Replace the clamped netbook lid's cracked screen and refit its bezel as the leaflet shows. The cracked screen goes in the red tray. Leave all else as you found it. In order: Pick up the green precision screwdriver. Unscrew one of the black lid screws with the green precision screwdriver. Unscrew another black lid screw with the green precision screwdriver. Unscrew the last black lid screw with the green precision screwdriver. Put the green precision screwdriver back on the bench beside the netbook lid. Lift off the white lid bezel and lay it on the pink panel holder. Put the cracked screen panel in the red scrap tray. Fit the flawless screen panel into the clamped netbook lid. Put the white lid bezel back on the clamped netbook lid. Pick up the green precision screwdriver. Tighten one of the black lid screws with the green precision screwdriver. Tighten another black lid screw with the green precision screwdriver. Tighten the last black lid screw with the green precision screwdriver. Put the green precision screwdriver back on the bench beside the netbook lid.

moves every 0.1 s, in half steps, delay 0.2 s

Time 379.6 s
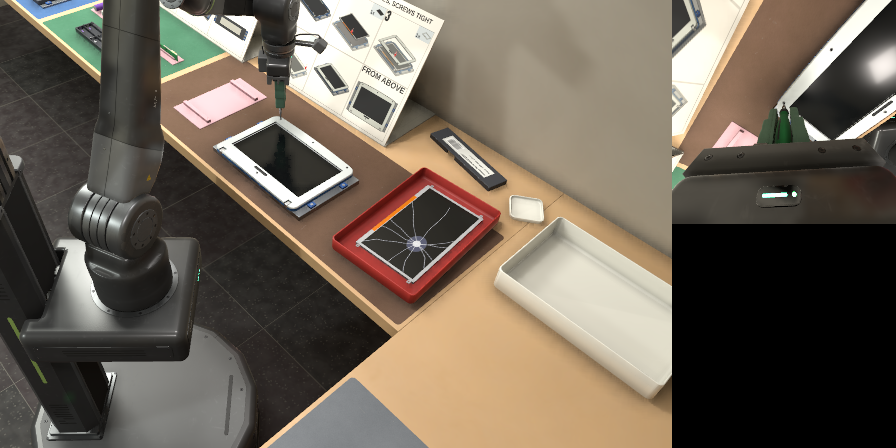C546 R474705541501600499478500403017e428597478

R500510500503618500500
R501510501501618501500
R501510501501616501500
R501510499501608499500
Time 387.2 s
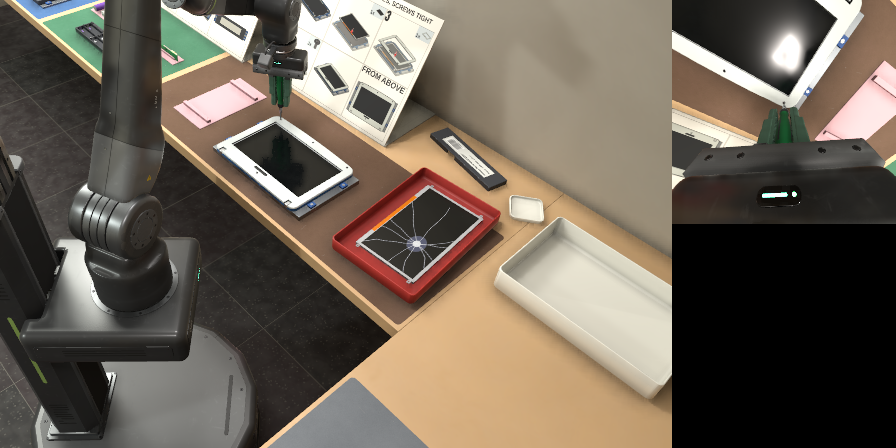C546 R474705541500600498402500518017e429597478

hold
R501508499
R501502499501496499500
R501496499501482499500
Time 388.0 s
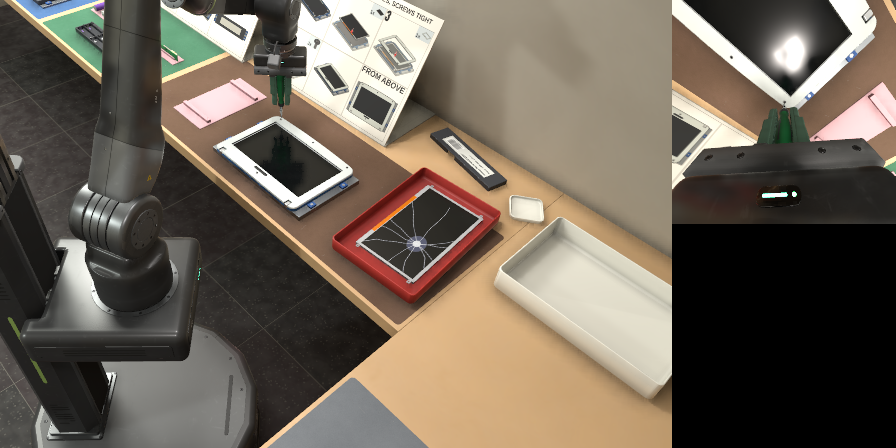C546 R474704541501600499401500487017e428597478

R500498500500386500500
R500498500500388500500
R500500497500386500500
R499500499500386500500
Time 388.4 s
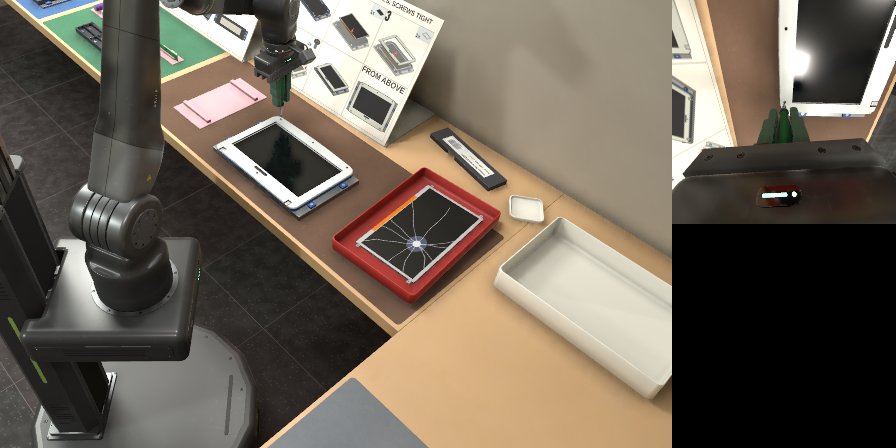C546 R474704541502600500455500411017e428596477

R499498499500388500500
R499498499500386500500
R500498497500386500500
R500500497500386500500
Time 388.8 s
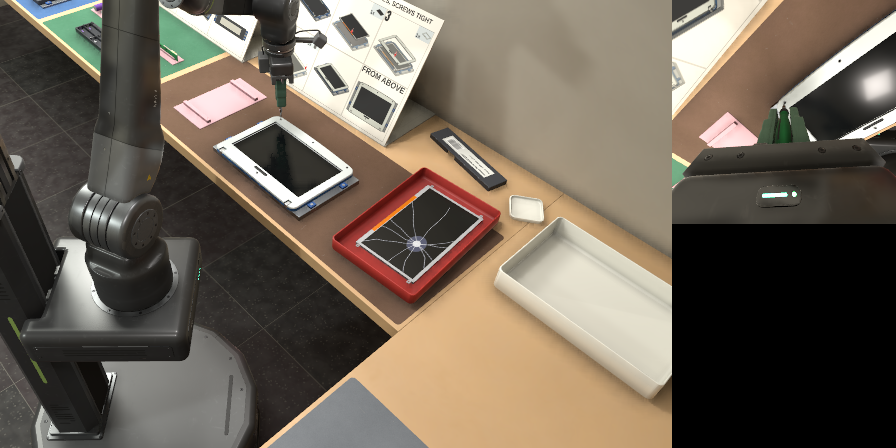C546 R474704541501600501530500405017e428596477

R499500499500386500500
R499498499499388499500
R499498499499388499500
R499500499500386500500
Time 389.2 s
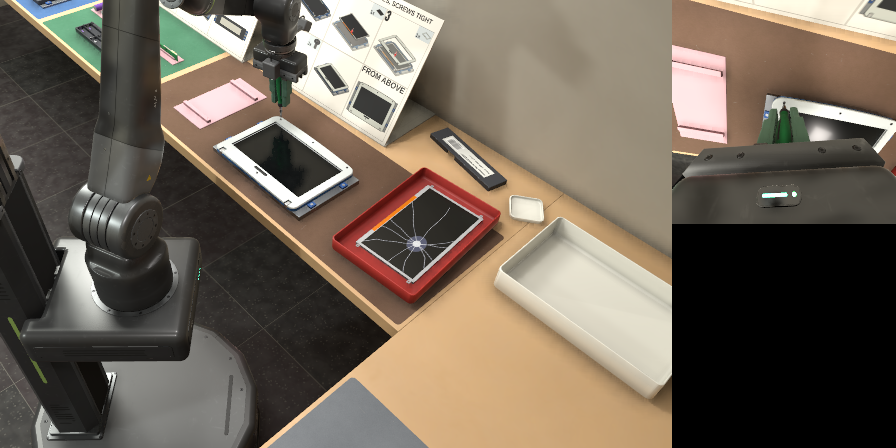C546 R474704541501600501596500472017e428596476

R500500497500386500500
R500498497501386499500
R499498499501386499500
R499498499500386500500
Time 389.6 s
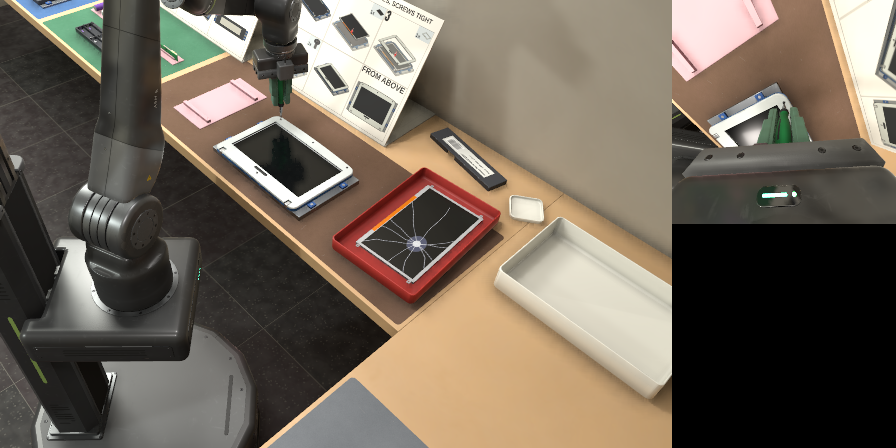C546 R474704541500600501583500556017e428596476

R500498497500386500500
R501498499500386500500
R501498499500386500500
R500500497501388499500
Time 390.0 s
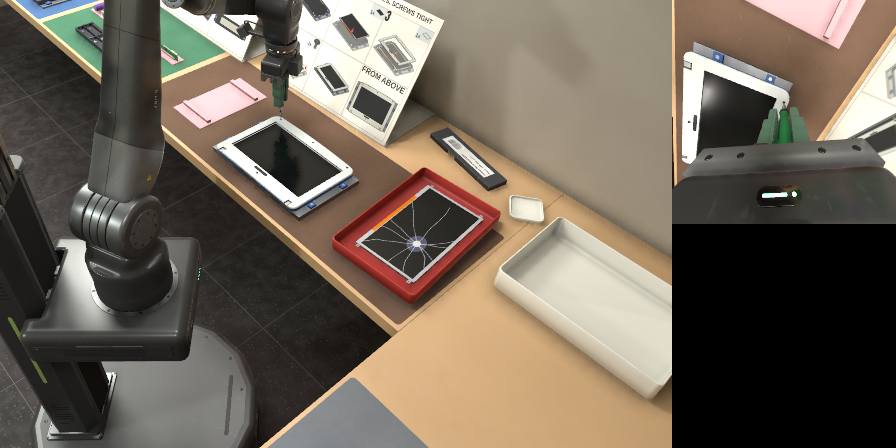C546 R474704541499600500509500600017e429596477

R500500497501388499500
R499500499499392499500
R499506499500426500500
R499512499500466500500
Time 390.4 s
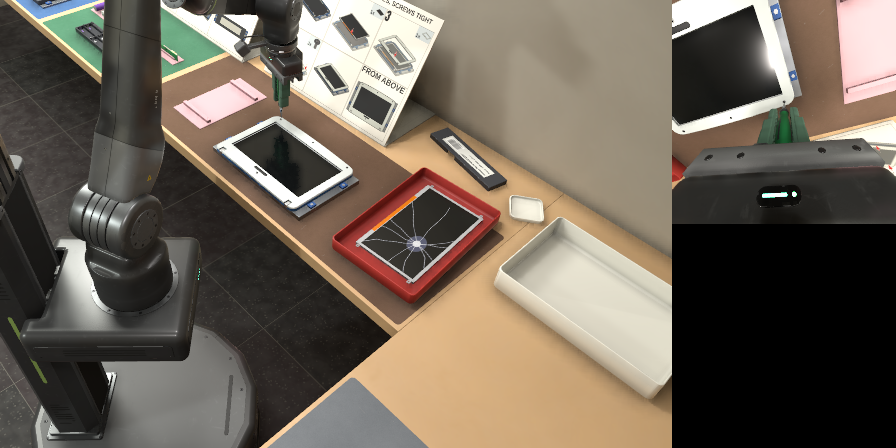C546 R474704541499600500438500579017e429596477

R500510497500488500500
hold
hold
hold
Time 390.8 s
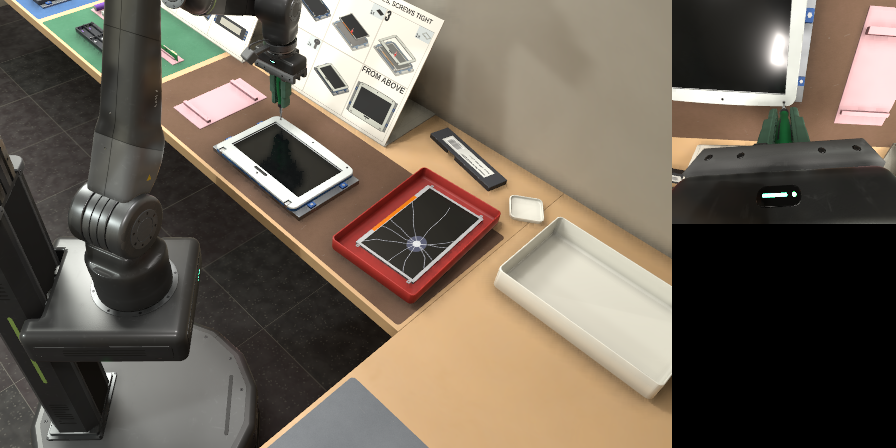C546 R474705541500600499420500560017e429597478

R500510497500550500500
R500510497500600500500
R500510497501618501500
R499510499501620501500
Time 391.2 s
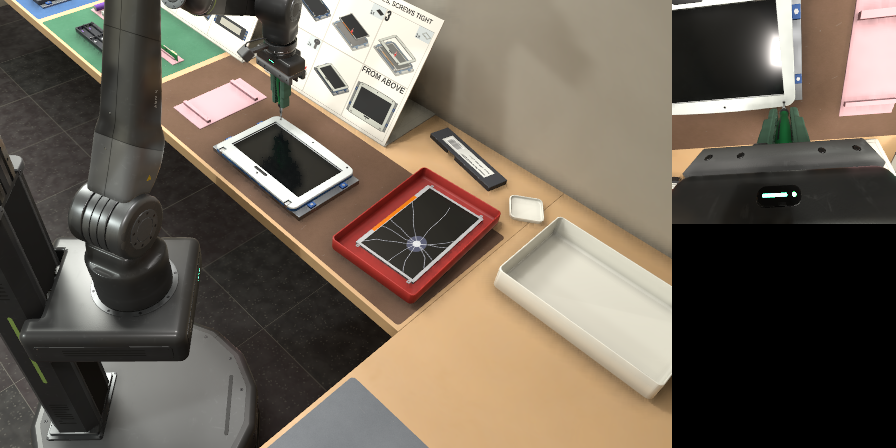C546 R474705541500600500447500585017e429597478

R499510499499618501500
R499510499499618501500
R500510500501620501500
R500510500501620501500
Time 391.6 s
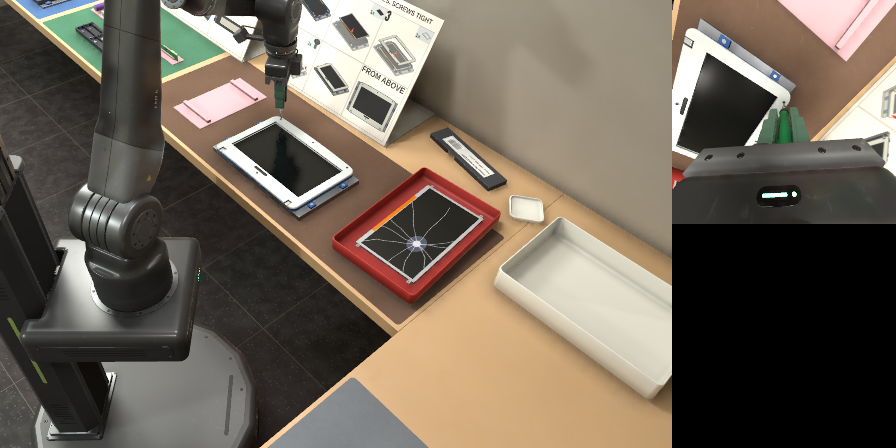C546 R474705541499600500533500594017e429597477

R499510501501618501500
R499510501501618501500
R500510500501618501500
R500510500501620501500
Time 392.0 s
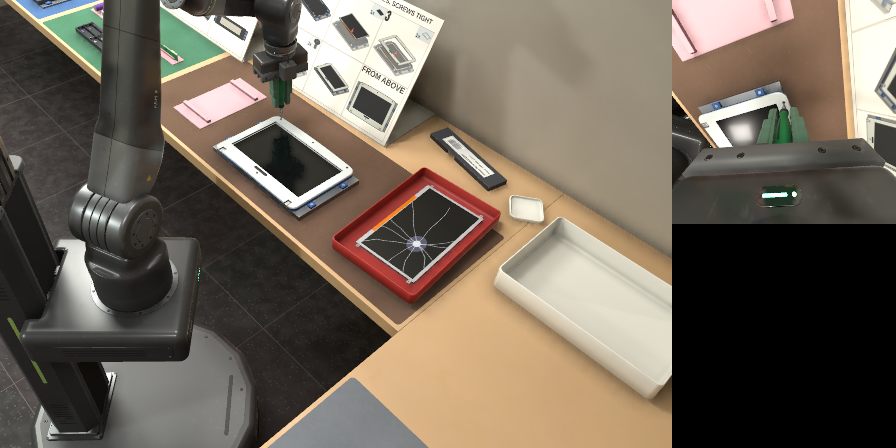C546 R474705541500600501594499533017e428596477

R500510500503620500500
R500510500503618500500
R500510500501618501500
R501510501501620501500
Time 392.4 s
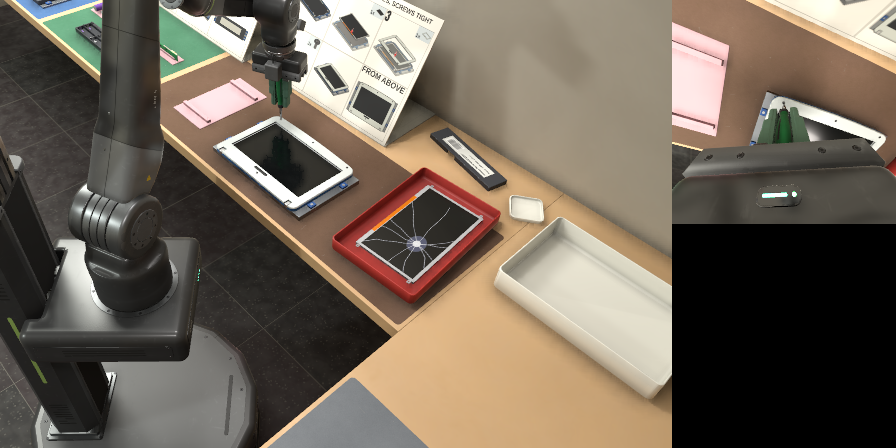C546 R474705541501600501585499447017e428596477

R501510501503620500500
R500510500503618500500
R500510500501618501500
R500510500501620501500
